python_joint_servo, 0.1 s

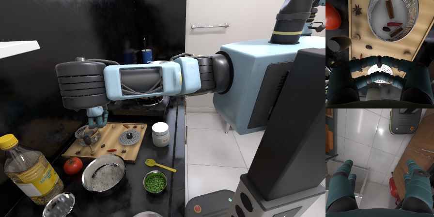R joints 24 126 -10 116 -53 91 105, 331 -401 337, 0 0 -100, 0 100 0, 112, tips 19 -66 131, 19 66 131, -19 66 131, -19 -66 131. L joints 61 109 -80 98 -84 71 -18, 299 587 103, 0 1 -100, 99 -14 0, 4, tips 19 10 108, 19 -10 109, -19 -5 109, -19 6 108. Torso joints 734. Base. Camera -300 404 535, 83 -16 -54, -22 -97 -5
right.servo_j([0.418, 2.199, -0.172, 2.025, -0.923, 1.582, 1.839])
right.gripper.move(0.112)
right.move_thumb(0.019, -0.066, 0.131)
right.move_index(0.019, 0.066, 0.131)
right.move_middle(-0.019, 0.066, 0.131)
right.move_ring(-0.019, -0.066, 0.131)
left.servo_j([1.059, 1.899, -1.389, 1.719, -1.458, 1.241, -0.319])
left.gripper.move(0.004)
left.move_thumb(0.019, 0.010, 0.108)
left.move_index(0.019, -0.010, 0.109)
left.move_middle(-0.019, -0.005, 0.109)
left.move_ring(-0.019, 0.006, 0.108)
torso.move(0.734)
base.move(0.000, 0.000, 0.000)

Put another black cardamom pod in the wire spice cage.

right.servo_j([0.414, 2.199, -0.168, 2.024, -0.922, 1.582, 1.840])
left.servo_j([1.125, 1.831, -1.291, 1.553, -1.459, 1.421, -0.199])
left.gripper.move(0.000)
left.move_thumb(0.019, 0.004, 0.104)
left.move_index(0.019, 0.000, 0.101)
left.move_middle(-0.019, 0.005, 0.101)
left.move_ring(-0.019, -0.003, 0.101)
